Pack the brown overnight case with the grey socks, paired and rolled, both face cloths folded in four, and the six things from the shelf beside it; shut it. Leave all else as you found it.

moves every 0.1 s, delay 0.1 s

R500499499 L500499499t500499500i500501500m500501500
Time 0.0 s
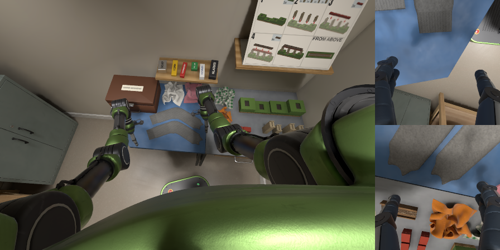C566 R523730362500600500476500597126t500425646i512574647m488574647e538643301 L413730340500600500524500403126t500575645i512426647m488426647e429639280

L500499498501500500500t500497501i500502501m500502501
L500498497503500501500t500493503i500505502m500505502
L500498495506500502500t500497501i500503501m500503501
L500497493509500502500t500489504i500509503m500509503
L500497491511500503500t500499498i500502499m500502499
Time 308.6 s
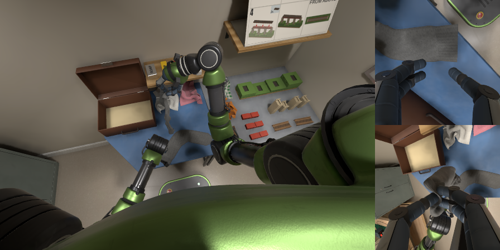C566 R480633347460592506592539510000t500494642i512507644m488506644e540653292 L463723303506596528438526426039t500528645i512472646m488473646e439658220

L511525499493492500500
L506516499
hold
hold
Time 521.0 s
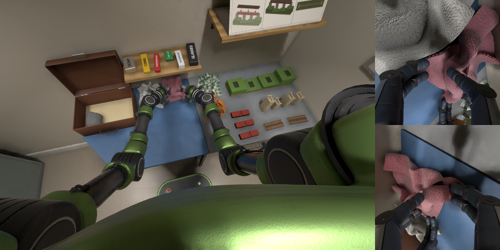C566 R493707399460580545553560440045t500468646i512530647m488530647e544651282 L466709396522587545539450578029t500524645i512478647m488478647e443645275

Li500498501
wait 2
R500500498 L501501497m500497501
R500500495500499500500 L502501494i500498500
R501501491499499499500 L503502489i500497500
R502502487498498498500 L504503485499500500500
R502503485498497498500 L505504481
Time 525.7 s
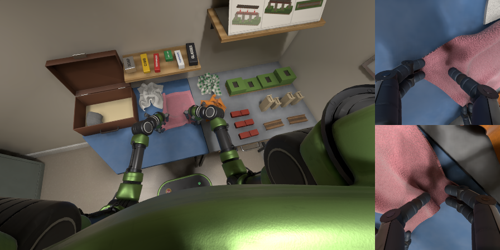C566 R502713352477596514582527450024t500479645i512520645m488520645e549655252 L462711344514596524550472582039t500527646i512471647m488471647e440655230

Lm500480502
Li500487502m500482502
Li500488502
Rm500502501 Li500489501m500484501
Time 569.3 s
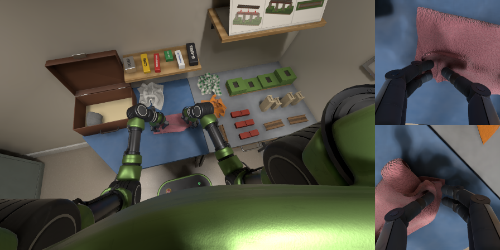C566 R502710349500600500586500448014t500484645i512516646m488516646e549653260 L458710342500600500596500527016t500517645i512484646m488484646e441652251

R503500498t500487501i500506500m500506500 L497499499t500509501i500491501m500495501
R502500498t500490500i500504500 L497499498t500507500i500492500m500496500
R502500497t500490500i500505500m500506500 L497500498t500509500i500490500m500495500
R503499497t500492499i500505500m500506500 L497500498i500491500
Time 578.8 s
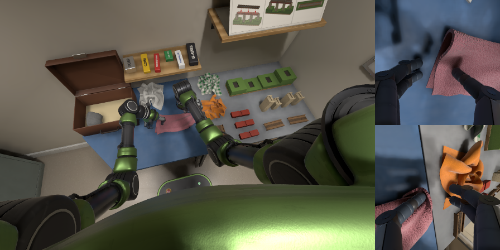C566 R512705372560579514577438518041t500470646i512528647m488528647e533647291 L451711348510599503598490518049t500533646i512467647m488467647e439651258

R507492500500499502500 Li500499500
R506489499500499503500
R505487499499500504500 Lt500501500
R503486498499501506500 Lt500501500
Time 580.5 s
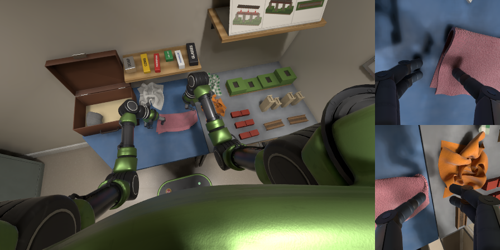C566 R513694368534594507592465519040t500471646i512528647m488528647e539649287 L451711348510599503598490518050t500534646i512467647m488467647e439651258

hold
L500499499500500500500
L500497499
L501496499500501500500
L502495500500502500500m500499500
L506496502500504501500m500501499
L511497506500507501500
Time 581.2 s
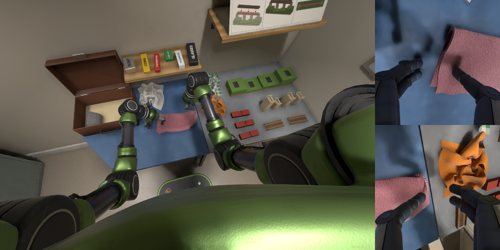C566 R513694368534594507592465519040t500471646i512528647m488528647e539649287 L451710348510600502598490518051t500534646i512467647m488466647e439651258

L514499507499508502500
L513501506499508502500
L509503504499506502500
L504505501
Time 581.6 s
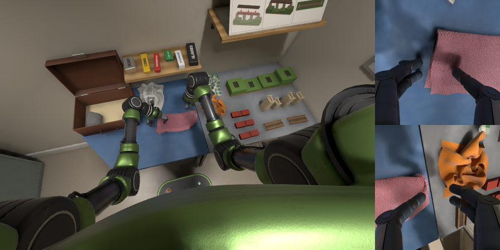C566 R513694368534594507592465519040t500471646i512528647m488528647e539649287 L455710350508600501599492509050t500534646i512467647m488467647e440649262

L502505500
hold
hold
hold
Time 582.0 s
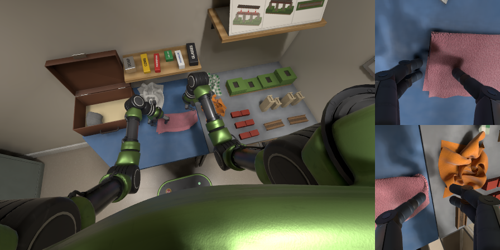C566 R513694368534594507592465519040t500471646i512528647m488528647e539649287 L456711351507600500600493506050t500534645i512467647m488467647e440649264

hold
L500502499i500500499
hold
hold
L500502499
hold
hold
Lm500501500
hold
L500503499i500500501m500501501
hold
hold
L501503499t500501500
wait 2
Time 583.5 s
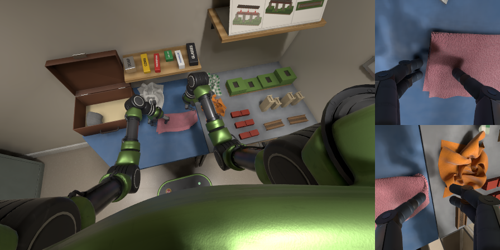C566 R513694368534594507592465519040t500471646i512528647m488528647e539649287 L456712351506600500600494506050t500534645i512467647m488467647e440649264

L501502499501500501500t500498500i500502500m500502500
L502502499501500502500t500493499i500506499m500506499
L503502499t500484496i500513497m500513497
L503501499500500501500t500481495i500515497m500515497
L503501499t500475491i500519494m500520494
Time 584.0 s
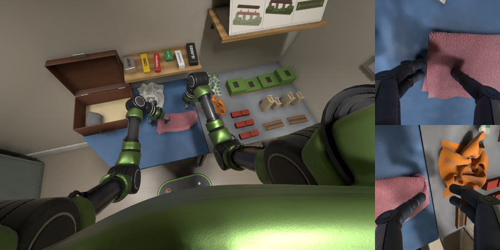C566 R513694368534594507592465519040t500471646i512528647m488528647e539649287 L457712351505600501600495506039t500529644i512473646m488472646e440649264

Lt500480493i500517495m500517495
L503500499t500489498i500510498m500511498
L503499499500500499500t500497501i500504501m500505500
L503499499t500501502i500501501m500501501
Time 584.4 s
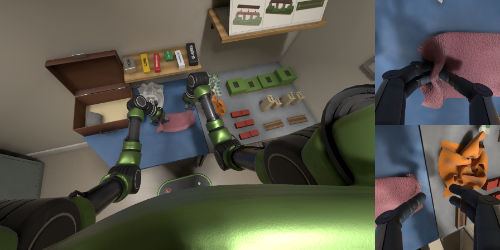C566 R513694368534594507592465519040t500471646i512528647m488528647e539649287 L458712351505600500600495506006t500510639i512487642m488487643e441649263

L503500499t500506504i500496502m500497502
L503500499500500499500t500510505i500493503m500494503
L504500499t500508504i500496502m500496502
L504500499500500499500t500507503
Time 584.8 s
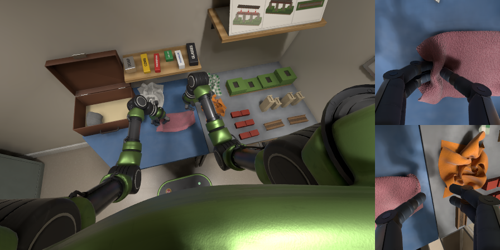C566 R513694368534594507592465519040t500471646i512528647m488528647e539649287 L459712351506600500600494506013t500513643i512484645m488483646e441649264

L504501499500500499500t500503502i500502500m500502500
L504501499500500499500t500497499i500504499m500505498
L504502499500500499500t500488496i500510497m500511497
L503502499500500499500t500480490i500517493m500518493
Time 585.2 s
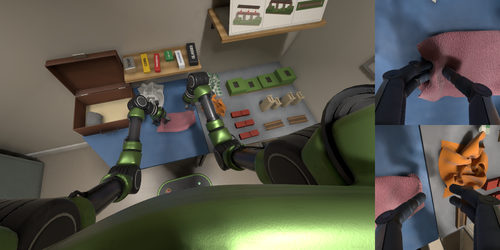C566 R513694368534594507592465519040t500471646i512528647m488528647e539649287 L460712351507600500600493506016t500516644i512483646m488483646e441649264

L502501499500500499500t500479489i500518493m500518493
Lt500483491i500514494m500515494
Lt500486494i500511496m500512496
Lt500483492i500513495m500514494
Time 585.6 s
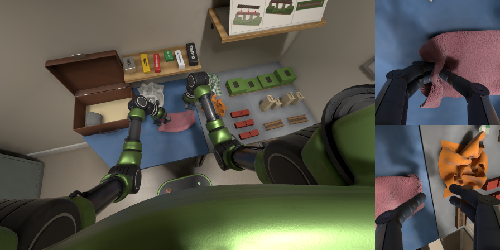C566 R513694368534594507592465519040t500471646i512528647m488528647e539649287 L461712351508600500599492506004t500510642i512489644m488489644e441649264

Lt500481490i500515494m500516493
Lt500480489i500516493
Lm500517492
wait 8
L499497499
L497492499
L495486498501499499500
L494482498501498499500
L494478498501498498500
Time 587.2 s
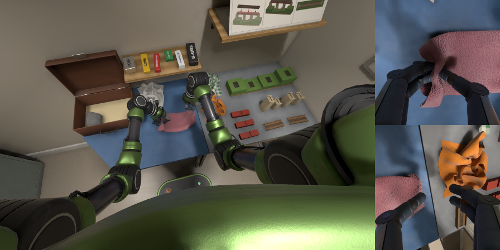C566 R513694368534594507592465519040t500471646i512528647m488528647e539649287 L460710351508600500599492506003t500510642i512489644m488489645e440649263

L494476498500498498500
L494475498500498499500
L495475498500498499500
L496474498500498499500
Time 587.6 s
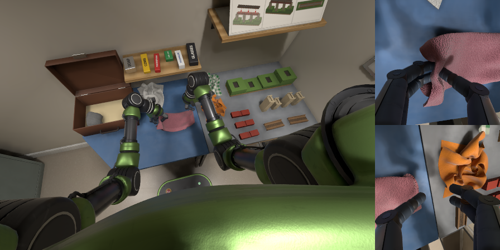C566 R513694368534594507592465519040t500471646i512528647m488528647e539649287 L458702351510599501599489509003t500510642i512490644m488489645e440649262

L497474498500498499500
L497474499500498499500
L498474499500498499500
L498474499500498499500
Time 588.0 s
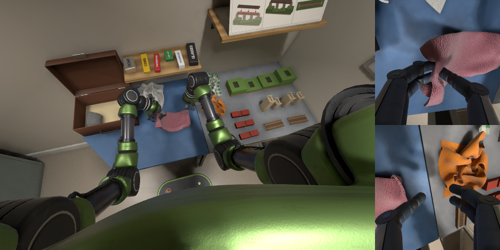C566 R513694368534594507592465519040t500471646i512528647m488528647e539649287 L457694350511599502599489511003t500510642i512490644m488489644e439650261

L498474499500498499500
L498473499500498499500
L497473499500497499500
L497474499
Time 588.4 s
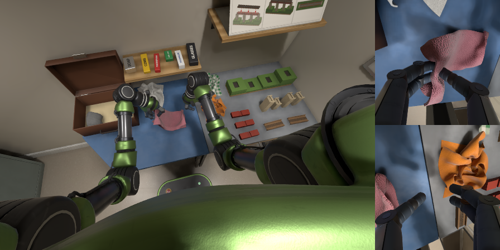C566 R513694368534594507592465519040t500471646i512528647m488528647e539649287 L456685350512599502598487514003t500510642i512490644m488489644e439649262

L497474499500498499500
L497474499501498498500
L497474499502498498500
L496474499502497499500
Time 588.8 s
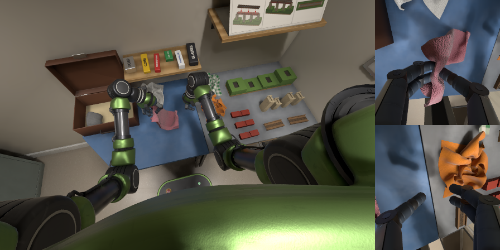C566 R513694368534594507592465519040t500471646i512528647m488528647e539649287 L455676350514599503598486516003t500510642i512490644m488489644e439649264

L495474499502497500500
L494474499503497499500
L494475499503498499500
L494475499503498499500
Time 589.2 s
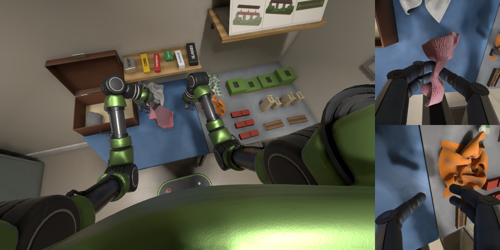C566 R513694368534594507592465519040t500471646i512528647m488528647e539649287 L453667350514599506597485519003t500510642i512490644m488489644e438649265

L494475498503498499500
L494474498503497499500
L494474498503497500500
L494474498503497500500
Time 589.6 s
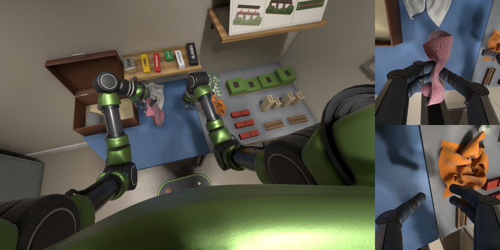C566 R513694368534594507592465519040t500471646i512528647m488528647e539649287 L451659350515598510596483521003t500509642i512490644m488490644e437648266

L494475497504498501500
L494476497504498501500
L494478497504498501500
L495482497
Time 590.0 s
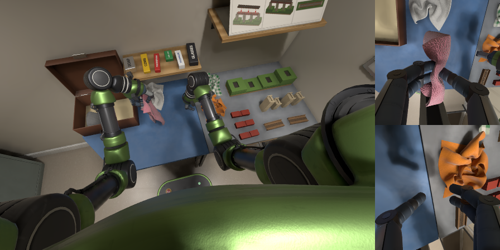C566 R513694368534594507592465519040t500471646i512528647m488528647e539649287 L449650350514598515596483523003t500509642i512490644m488490644e436648267

L496486497502499500500
L498491498
hold
hold
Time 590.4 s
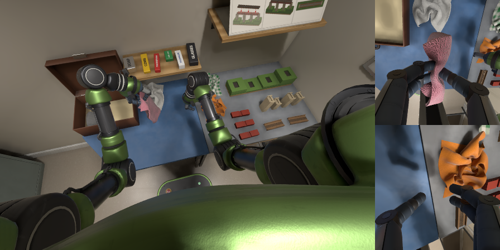C566 R513694368534594507592465519040t500471646i512528647m488528647e539649287 L447645349514597518595482524003t500509642i512490644m488490644e435647268

hold
hold
hold
hold
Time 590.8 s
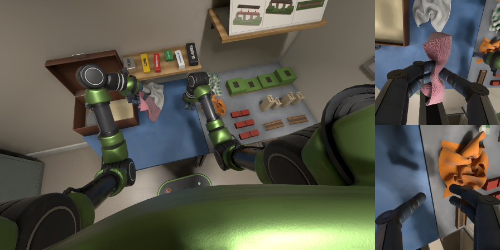C566 R513694368534594507592465519040t500471646i512528647m488528647e539649287 L447645349514597518595482524003t500509642i512490644m488490644e435647269

hold
hold
R500498499 L500498499
R500493499e500493502 L500493499e500494500
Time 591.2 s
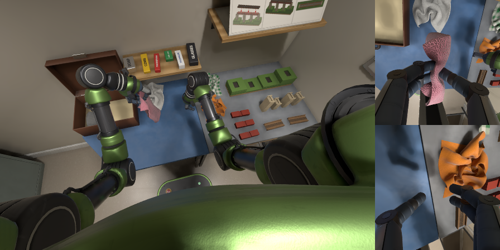C566 R513694368534594507592465519040t500471646i512528647m488528647e539649287 L447645349514597518595482524003t500509642i512490644m488490644e435647269

R500485499e500484502 L500484499e500485500
R501475499e500476502 L500475499501500500500e500477500
R501469499e499473503 L501469498e500473502
R501468499e499473503 L501469498e500473503
